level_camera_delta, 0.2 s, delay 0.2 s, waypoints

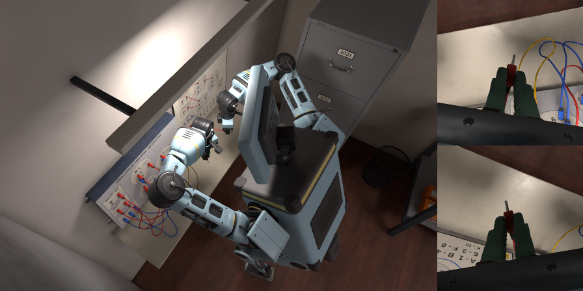R 52 1080 778, 4 100 0, 2 0 -100, 11. L -49 1075 633, 2 100 -3, -83 0 -56, 11. Base. Camera 1346, 1 84 54, 100 -1 0

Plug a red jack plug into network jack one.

R500499499500500500489 L501500499500500500489 B463519695
